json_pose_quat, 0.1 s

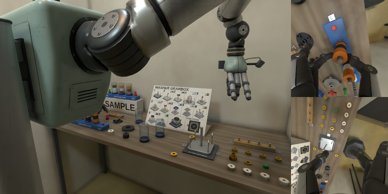R 520 -405 1140, -1 -1 -100, -93 -37 1, 56, tips 0 -38 145, 23 101 131, 0 35 147, -23 102 129. L 522 444 930, 4 -1 -100, -92 38 -4, 33, tips 0 27 145, 23 -77 145, 0 -23 146, -23 -77 146. Base. Camera -210 -489 1291, 80 55 -22, 56 -83 -3
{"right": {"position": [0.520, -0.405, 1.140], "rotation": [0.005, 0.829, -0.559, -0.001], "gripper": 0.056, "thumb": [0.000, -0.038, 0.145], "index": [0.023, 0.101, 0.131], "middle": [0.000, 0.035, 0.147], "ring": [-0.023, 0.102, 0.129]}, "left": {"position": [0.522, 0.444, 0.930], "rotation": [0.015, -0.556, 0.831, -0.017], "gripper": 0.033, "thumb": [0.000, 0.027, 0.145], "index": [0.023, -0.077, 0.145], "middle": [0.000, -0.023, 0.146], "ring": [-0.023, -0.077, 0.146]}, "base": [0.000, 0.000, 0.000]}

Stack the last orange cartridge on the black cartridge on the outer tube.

{"right": {"index": [0.023, 0.103, 0.129], "middle": [0.000, 0.036, 0.147]}, "left": {"position": [0.521, 0.444, 0.929], "rotation": [0.015, -0.556, 0.831, -0.016], "gripper": 0.034, "thumb": [0.000, 0.028, 0.145], "index": [0.023, -0.078, 0.145]}, "base": [0.000, 0.000, -0.001]}
